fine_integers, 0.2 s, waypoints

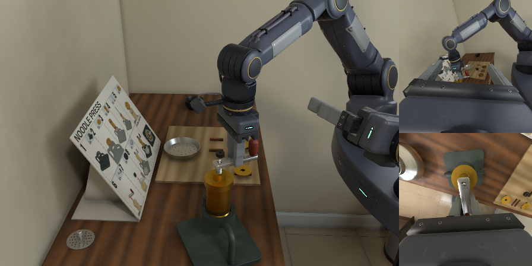R 522 70 255, 0 0 -100, 23 -97 0, 21. L 391 256 458, 27 -96 -7, -92 -24 -31, 110. Base. Camera 689 776 731, -11 -86 -50, -99 12 0
52162,6961,25516,-31187,-3709,76,2078,39067,25649,45785,13325,-13846,15831,11000,0,0,0

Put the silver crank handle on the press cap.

52169,6938,25165,-31205,-3598,88,1001,39069,25650,45785,13327,-13842,15829,11000,4,9,1
